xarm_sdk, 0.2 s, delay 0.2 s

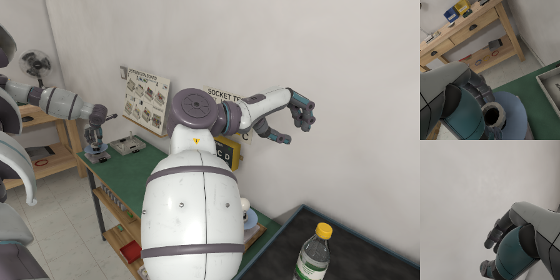R 648 -433 562, 72 -25 -65, 61 -23 76, 25, tips 21 35 153, 30 80 155, 6 81 155. L 457 700 94, -1 2 -100, 31 -95 -2, 47, tips 21 -24 153, 33 -92 154, 9 -91 153. Base. Camera 190 -689 772, 57 69 -45, 78 -62 4
right.set_servo_cartesian([647.7, -432.9, 561.8, 130.6, -0.7, 69.9])
right.set_gripper_position(177)
right.move_thumb(21.5, 35.5, 153.4)
right.move_index(29.7, 80.4, 154.9)
right.move_middle(5.9, 80.9, 154.8)
left.set_servo_cartesian([456.7, 699.6, 93.8, -179.0, 0.2, 17.9])
left.set_gripper_position(335)
left.move_thumb(21.4, -24.2, 153.0)
left.move_index(33.1, -91.6, 153.8)
left.move_middle(8.7, -91.4, 153.0)
base.move(0.0, 0.0, 0.0)

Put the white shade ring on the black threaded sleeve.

right.set_servo_cartesian([649.1, -430.7, 561.8, 130.6, -0.6, 69.9])
right.set_gripper_position(182)
right.move_thumb(21.6, 34.6, 153.9)
right.move_index(29.7, 80.6, 154.9)
right.move_middle(5.9, 80.5, 155.1)
left.set_servo_cartesian([455.8, 699.5, 77.0, -179.3, 0.5, 17.8])
left.set_gripper_position(228)
left.move_thumb(22.3, -41.9, 149.9)
left.move_index(33.1, -83.5, 153.8)
left.move_middle(9.3, -84.9, 152.5)
